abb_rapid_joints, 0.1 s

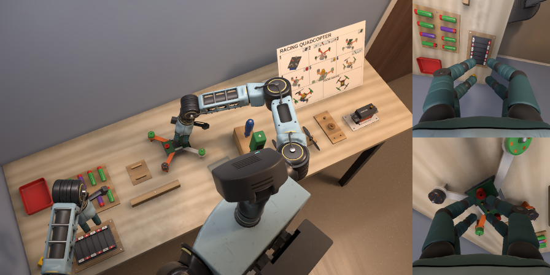R joints 76 49 -95 98 -103 66 103, 507 -194 75, 14 11 -98, -61 79 0, 16, tips 19 -16 131, 19 16 131, -19 16 131, -19 -16 131. L joints 118 67 -108 115 -77 92 -144, 423 279 270, 0 0 -100, -98 18 0, 16, tips 19 16 131, 19 -16 131, -19 -16 131, -19 16 131. Torso joints 731. Base. Camera -68 323 1477, 31 -36 -88, -72 -69 3
T_ROB_R: MoveAbsJ [76.3,49.5,-94.6,97.7,-103.3,66.3,103.2], vmax, fine, tool0;
T_ROB_R: g_MoveTo 16.0;
T_ROB_R: Set_thumb [18.7,-15.9,130.9];
T_ROB_R: Set_index [18.6,16.4,131.4];
T_ROB_R: Set_middle [-18.6,16.1,131.3];
T_ROB_R: Set_ring [-18.6,-16.2,131.3];
T_ROB_L: MoveAbsJ [118.0,67.0,-108.5,114.7,-77.2,92.5,-143.9], vmax, fine, tool0;
T_ROB_L: g_MoveTo 16.4;
T_ROB_L: Set_thumb [18.6,16.3,131.4];
T_ROB_L: Set_index [18.6,-16.3,130.7];
T_ROB_L: Set_middle [-18.6,-16.0,131.2];
T_ROB_L: Set_ring [-18.6,15.5,130.9];
Set_torso [730.6];
Set_base [0.0,0.0,0.0];

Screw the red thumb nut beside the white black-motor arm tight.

T_ROB_R: MoveAbsJ [76.4,49.0,-94.3,95.1,-96.1,67.0,66.3], vmax, fine, tool0;
T_ROB_R: g_MoveTo 15.7;
T_ROB_R: Set_thumb [18.7,-16.3,131.3];
T_ROB_R: Set_index [18.6,16.2,131.4];
T_ROB_R: Set_middle [-18.6,16.6,131.2];
T_ROB_R: Set_ring [-18.6,-16.3,131.2];
T_ROB_L: g_MoveTo 16.6;
T_ROB_L: Set_thumb [18.6,16.2,131.0];
T_ROB_L: Set_index [18.6,-16.4,130.7];
T_ROB_L: Set_middle [-18.6,-16.5,131.2];
T_ROB_L: Set_ring [-18.6,15.8,131.0];
Set_base [0.0,-0.2,0.0];
